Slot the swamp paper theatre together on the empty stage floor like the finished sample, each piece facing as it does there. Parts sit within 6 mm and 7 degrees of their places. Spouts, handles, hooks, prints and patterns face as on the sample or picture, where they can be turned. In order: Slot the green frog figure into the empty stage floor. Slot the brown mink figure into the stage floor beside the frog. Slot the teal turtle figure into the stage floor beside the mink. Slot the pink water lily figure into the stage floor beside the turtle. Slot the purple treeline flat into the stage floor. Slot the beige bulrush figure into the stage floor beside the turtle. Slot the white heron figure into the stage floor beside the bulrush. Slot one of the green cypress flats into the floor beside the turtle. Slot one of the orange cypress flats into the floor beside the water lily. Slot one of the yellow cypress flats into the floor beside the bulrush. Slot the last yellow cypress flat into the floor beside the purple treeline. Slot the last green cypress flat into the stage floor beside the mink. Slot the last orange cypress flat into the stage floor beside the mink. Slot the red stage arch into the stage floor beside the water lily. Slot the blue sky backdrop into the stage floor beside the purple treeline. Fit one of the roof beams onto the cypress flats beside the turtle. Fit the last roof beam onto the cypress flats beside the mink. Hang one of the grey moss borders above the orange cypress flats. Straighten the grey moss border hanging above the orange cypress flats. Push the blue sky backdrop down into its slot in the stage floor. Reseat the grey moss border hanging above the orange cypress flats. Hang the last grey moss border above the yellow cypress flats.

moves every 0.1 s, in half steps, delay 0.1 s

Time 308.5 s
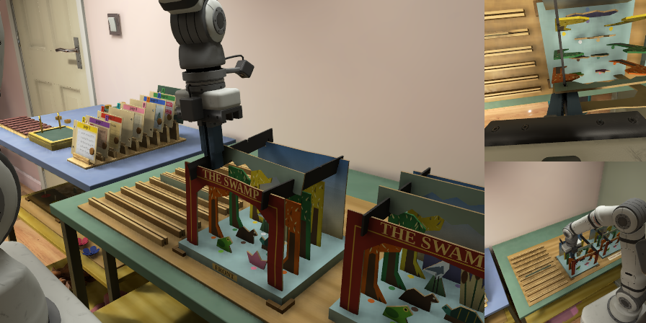C520 R488564415507600494574491433005e450443358

R500502500505500507500
R500502500506500508500
R500502500507498507508
R500502500506500505500
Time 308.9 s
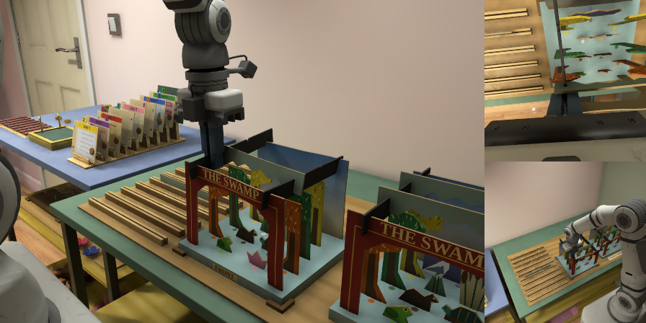C520 R487564415503600497574496433005e450442358

R500502500504500504500
hold
hold
hold
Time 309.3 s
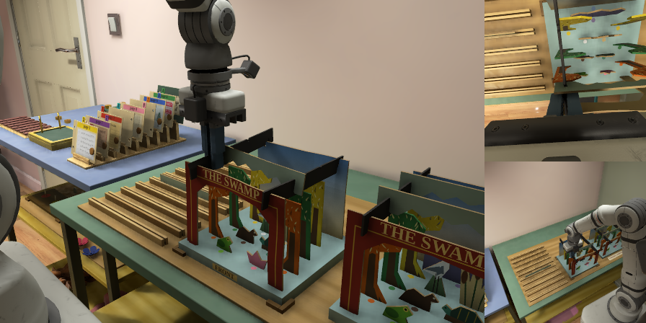C520 R487564415501600500574499433006e451442357

hold
hold
hold
hold
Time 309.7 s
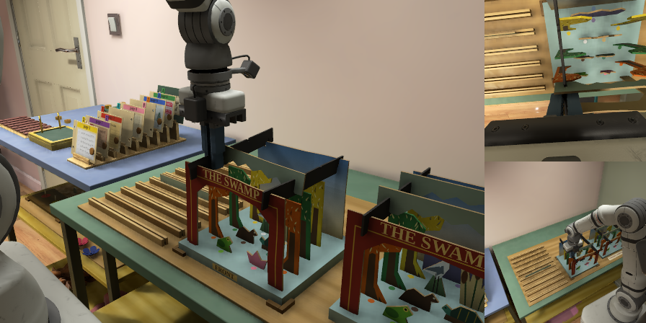C520 R487564415501600500574499433006e451442357

hold
hold
R499502499500500503506
hold
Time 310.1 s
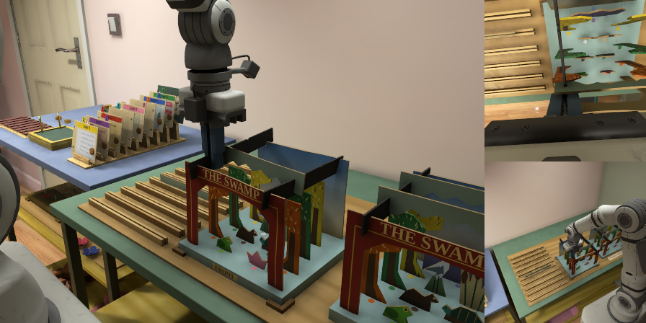C520 R487564415501600500574499433006e451442357

R500502500503500503500
hold
R500502500503500503500
R499502501502500504500
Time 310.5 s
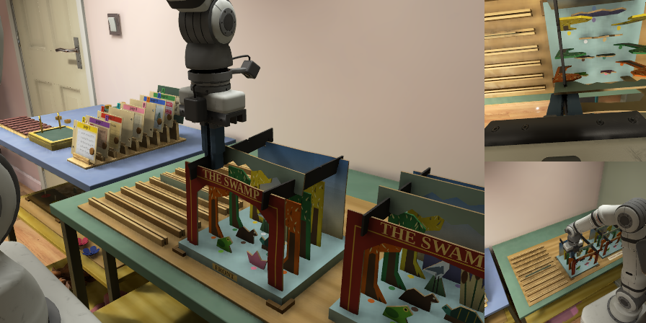C520 R487564415500600500574500433006e451442357

R499502501503500505500
hold
hold
hold
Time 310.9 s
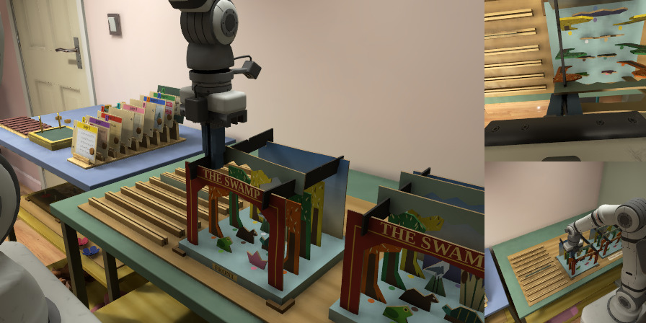C520 R487564415499600501574501433006e451442357

hold
R497500500503500505504
R497500500505500507500
hold
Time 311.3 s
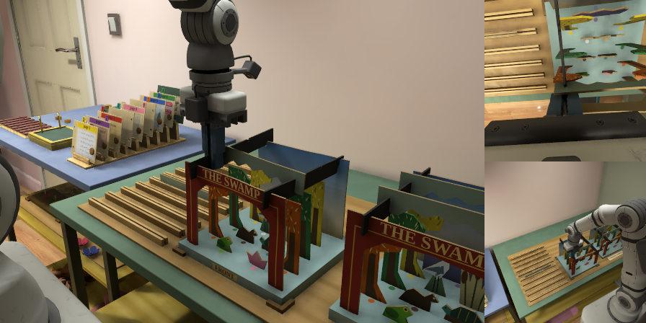C520 R487564415498600502575502433005e451442357

R499502501506500505500
hold
hold
hold
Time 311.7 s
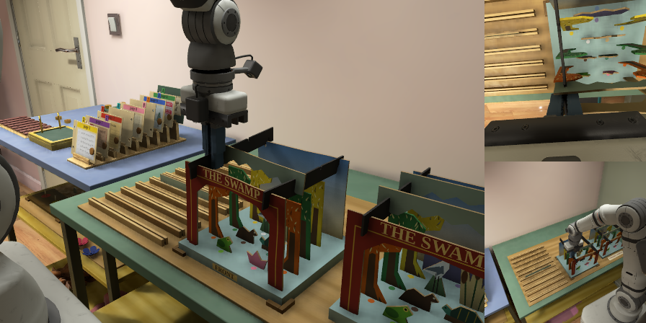C520 R487564415498600503575504433005e451442356

R497502500500500503508
R497502500497500500500
R500504500496500496500
R500502500495500493500
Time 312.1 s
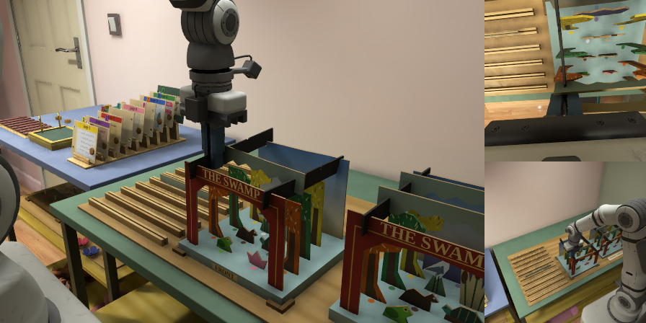C520 R487564415498600501575502433006e451442356

R500502500495500493500
R500500500494500495500
hold
hold
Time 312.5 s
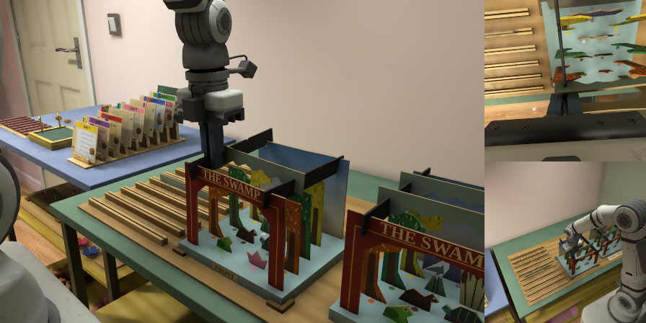C520 R487564415503600497575496434006e450442358

hold
R499500499
R497502497
R496502496
R497500495
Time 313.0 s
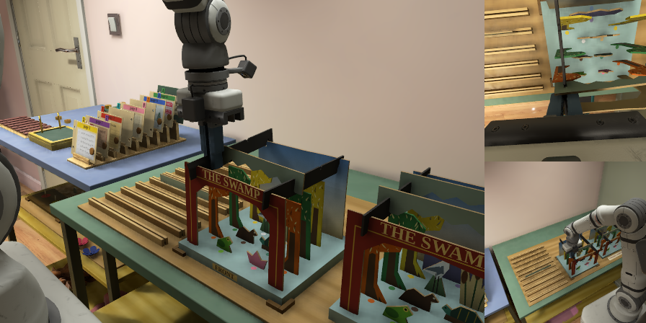C520 R487564415503600497575495434006e450442358

R498500496
R497500497
hold
hold
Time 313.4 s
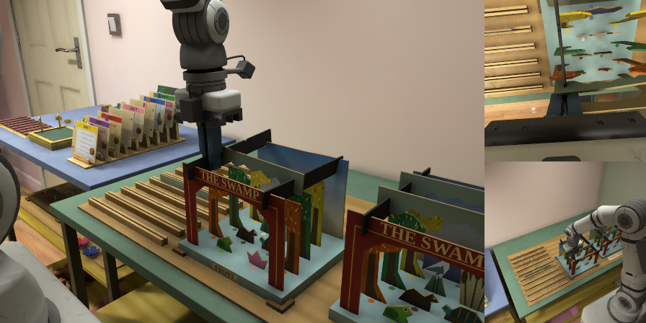C520 R486564414503600497575495433006e450442357

R500500500
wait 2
R499500499
R497500497
R496500496
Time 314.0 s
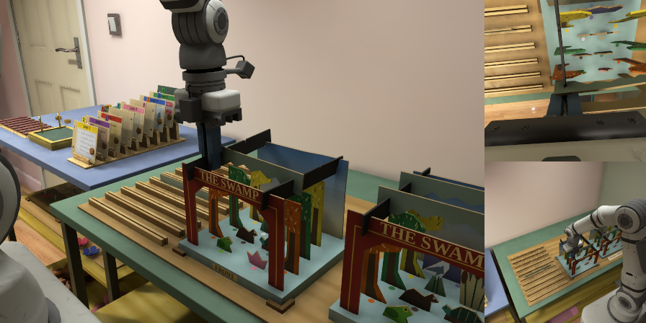C520 R486564414503600497575495434006e450442357

R496500496
R496500496
R496500496
hold
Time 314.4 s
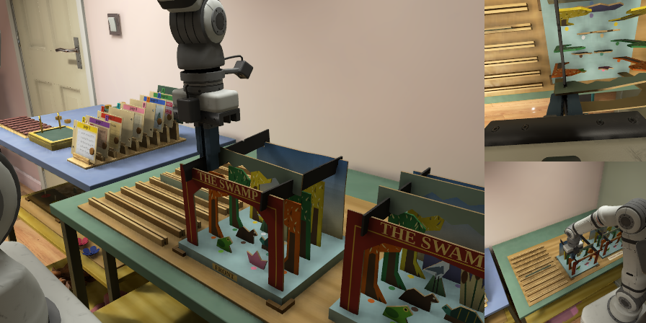C520 R486564413503600497575495434006e449442356

hold
hold
hold
R500502500499500501500
hold
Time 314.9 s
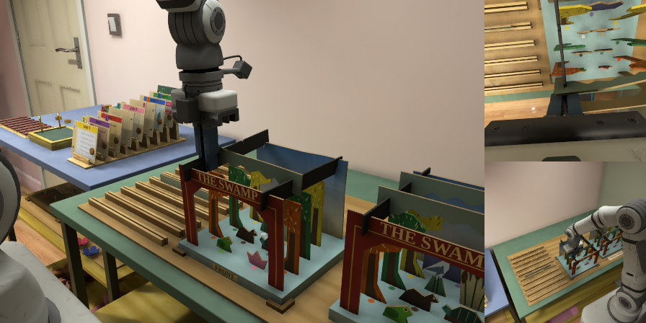C520 R485564413503600497575495434006e449442356

R500502500499500501500
R499500499499500501500
hold
R500500500499500501500
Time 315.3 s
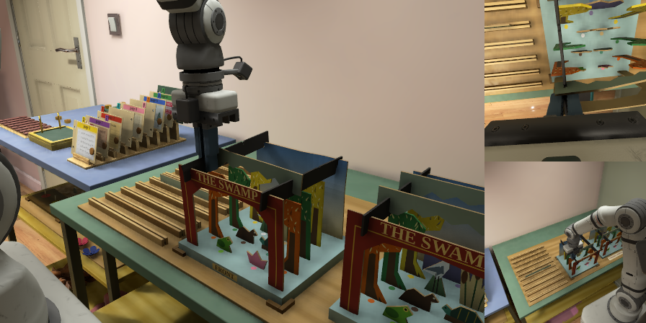C520 R485564413503600495575495434006e449442357

R500502500497500503500
hold
R500502500499500501500
R499500499499500501500
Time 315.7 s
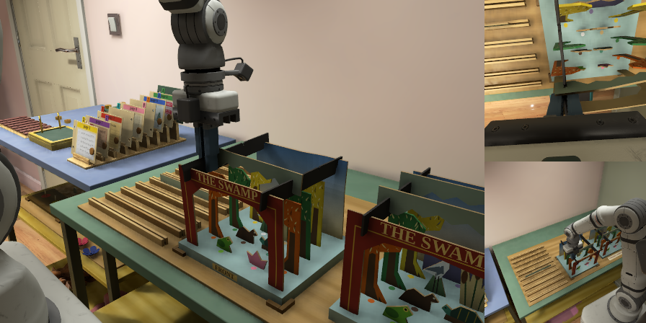C520 R485564413502600494575494434006e450442357

hold
R500502500
hold
hold
hold
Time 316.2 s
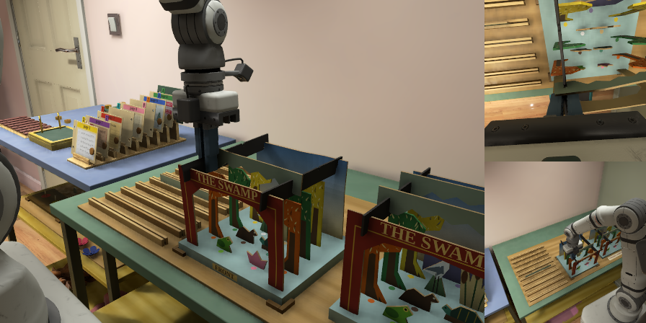C520 R485564413502600493575494434006e450442358

R500500500499500501500
hold
R500502500499500501500
R499502499499500501500
R499502499499500501500
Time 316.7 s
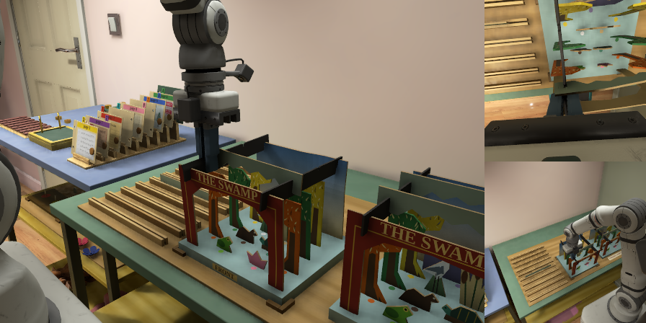C520 R485564413502600492575493434006e450443358

R500500500499500501500
R500500500499500501500
R500500500499500501500
R500502500499500501500
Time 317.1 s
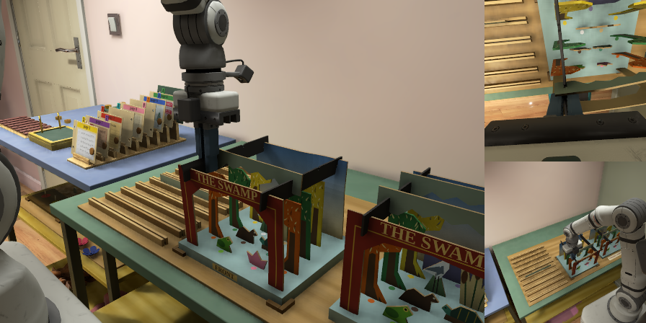C520 R485565412501600490575493434006e450443359

R500502500497500500500
hold
R500500500499500501500
R499500499499500501500
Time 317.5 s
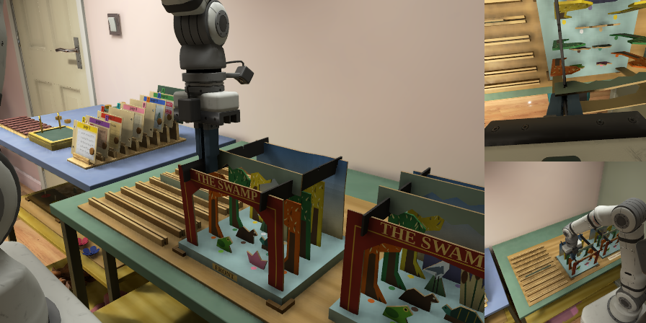C520 R485565413501599488575491434006e451443360

R500502500497500503500
R500502500
R500500500500500500500
hold
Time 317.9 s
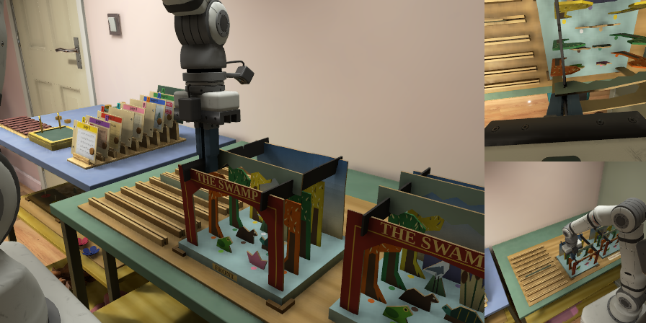C520 R485565413501599488575491434005e451443360

hold
hold
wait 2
R501500501
R503500503500500500500
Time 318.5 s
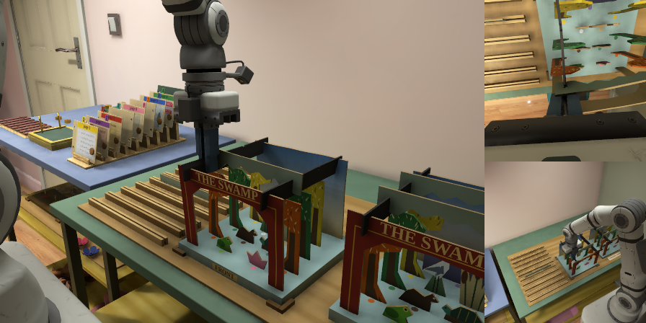C520 R485565412501599488575491434005e451443360

R504502504500500497500
R504502504
R503502503500500497500
R503500503
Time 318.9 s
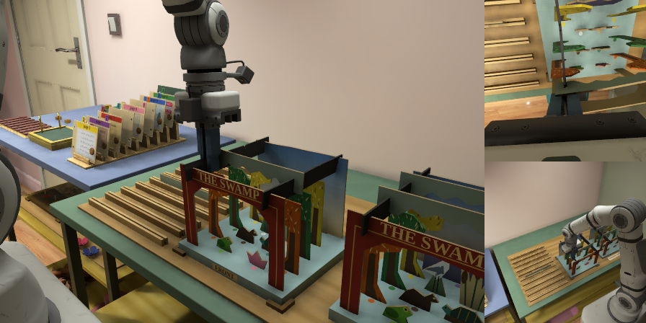C520 R486565413503599488575490434005e451443361

hold
hold
hold
R500500500500500500510
R500500500500500500508
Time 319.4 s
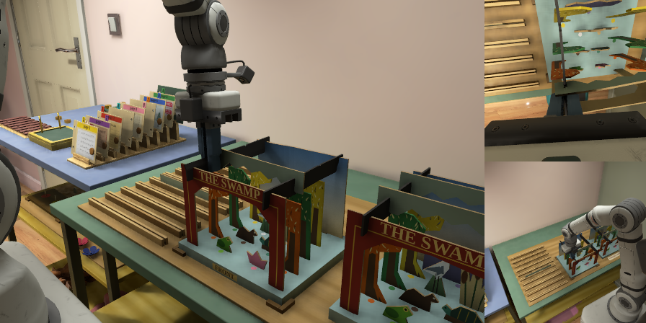C520 R486565414503599487574489434005e451444361

hold
hold
R500500500
hold
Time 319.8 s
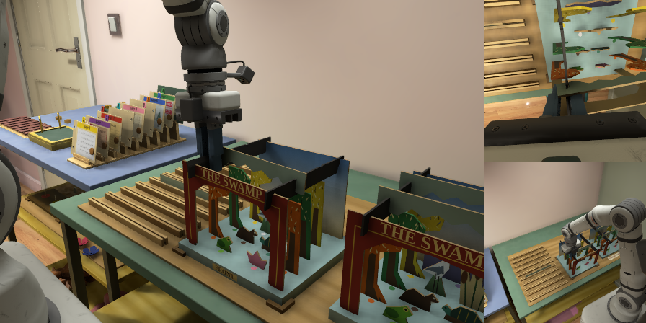C520 R486565414503599487574489434013e451444361

hold
R499486501
R497472500500500500503
R496456502503500500500
R495448503507500501500
R497444506516498503500
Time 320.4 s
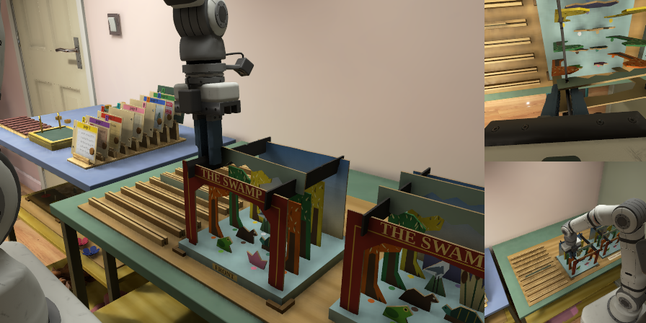C520 R486560414503599488574490434016e449442358

R499446504520492507500
R502464504516474506500
R503482505509454502500
R506498505503432500503
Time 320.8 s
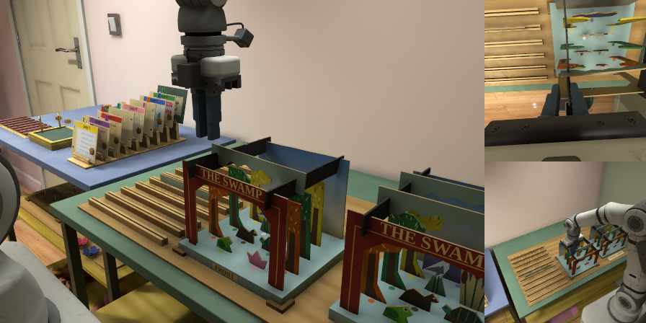C520 R485550415500600499579500439016e445440349

R507500504500418500504
R509502502499410499500
R507504504499408499505
R507504504500408500500
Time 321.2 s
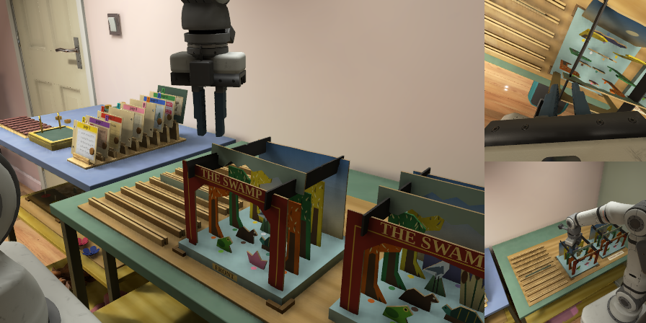C520 R487550416500600500599500488020e446440350

R507502504500410500500
R509502502501412499500
R506502503500420497500
R504502501499446499500
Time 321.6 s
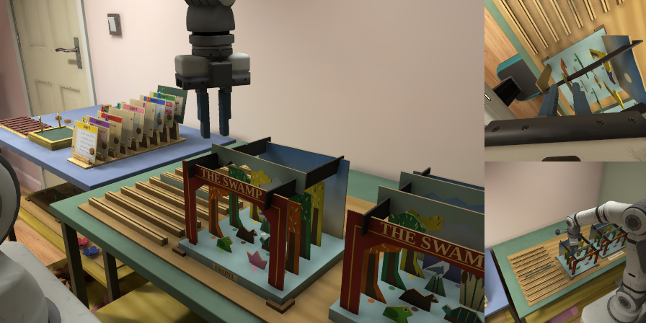C520 R488551416500600500588500548022e447440351

R501500501500472500503
R501500501500486500500
R501500499500488500500
R500500500500490500500
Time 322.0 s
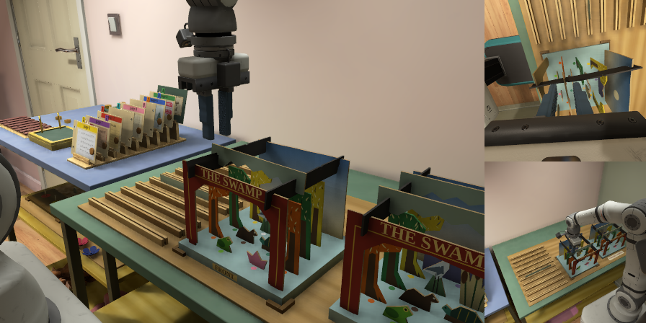C520 R489551417500600500571500570025e447440351

R501500501500492500500
hold
R500500500500496500500
hold
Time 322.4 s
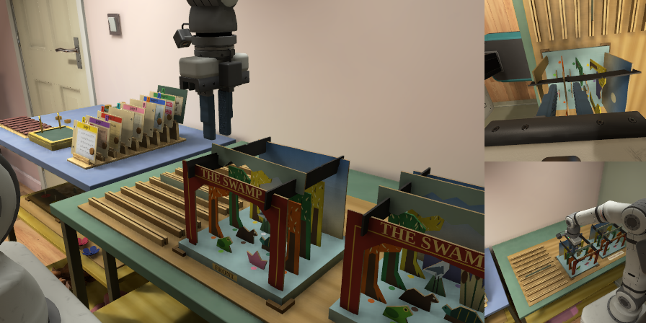C520 R489551417500600500567500574025e447440352

hold
hold
R501506499500502500497
R503514497
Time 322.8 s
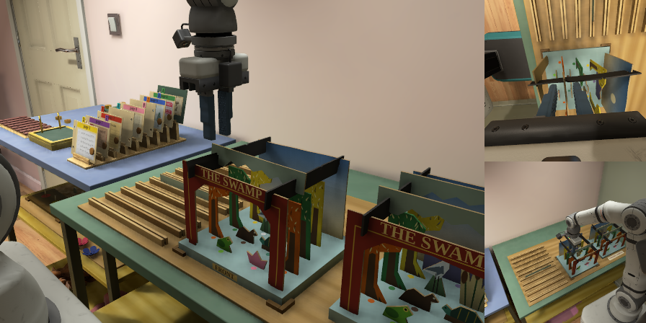C520 R489551417500600500566500575025e447440351

R503518497
R503516497500500500497
R501512499
R499510499500500500497
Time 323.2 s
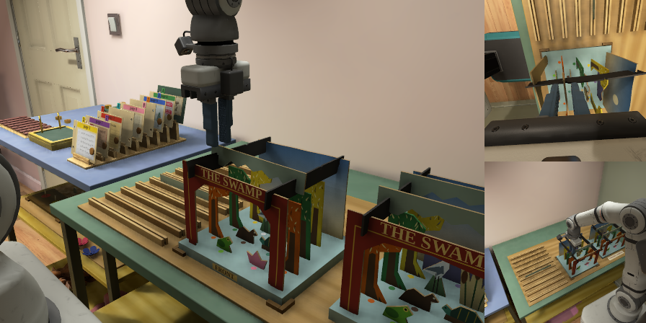C520 R490554416500600500567500574019e448441353

R500508500
R500506500501500499497
R500502500
R499500499500500500497
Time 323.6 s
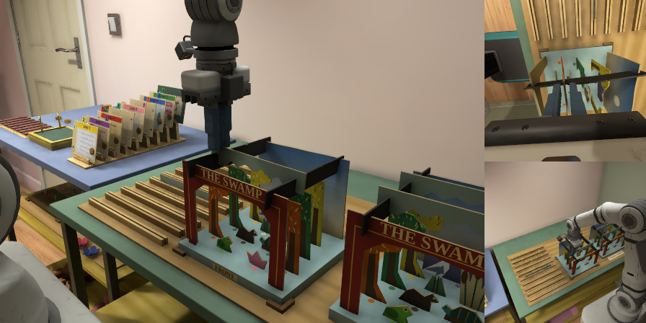C520 R490556416500600500567500574013e449441354

hold
hold
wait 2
R499500501
R499502501
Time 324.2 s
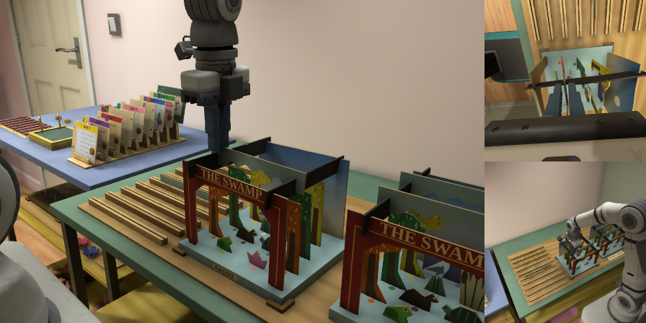C520 R489556416500600500567500574010e449441353

hold
R500502500
R500502500
hold
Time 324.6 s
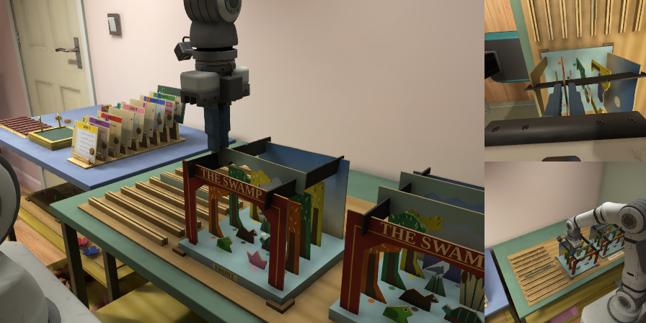C520 R489556416500600500567500574010e449441354

R499502501
R499502501
hold
R500502500
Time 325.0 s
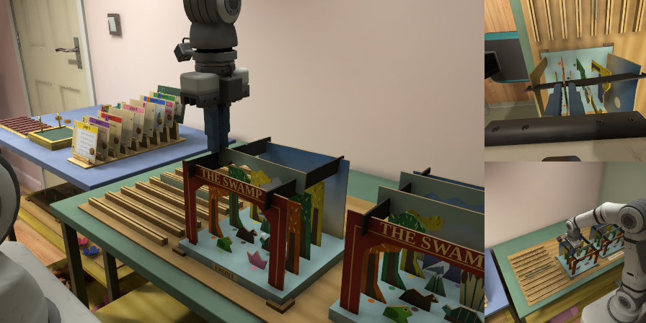C520 R489557416500600500567500574010e449441354

R500502500
R500504500
hold
R499502501
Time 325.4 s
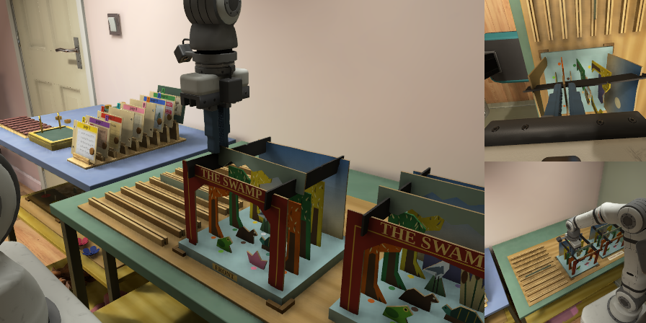C520 R489557417500600500567500574010e449441354

R499502501
hold
R499502499
hold
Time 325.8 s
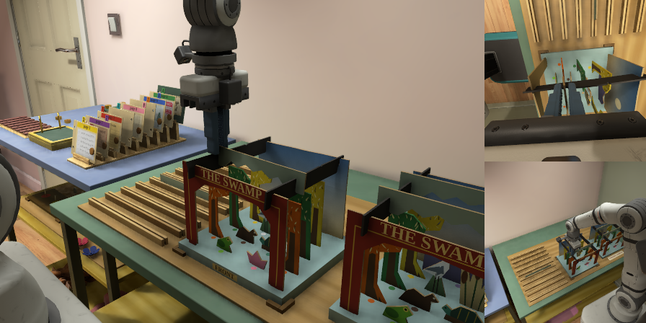C520 R489558417500600500567500574010e450442355

R499502501
hold
R499502501
R500502500
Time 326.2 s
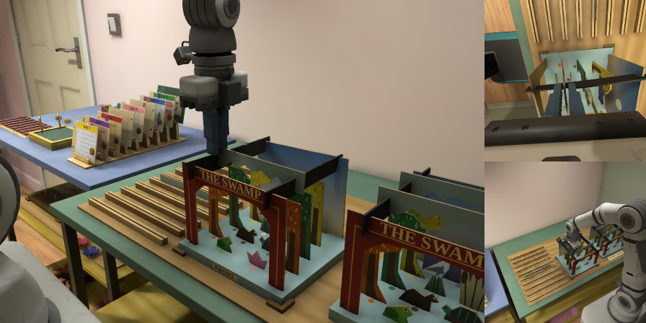C520 R489558417500600500567500574010e450442355

hold
hold
hold
R500500500500500500497
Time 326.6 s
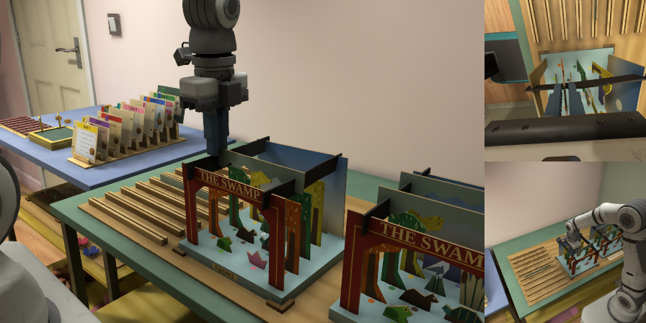C520 R489558417500600500567500574010e450442355

hold
R499500499
R499500499500500500497
hold
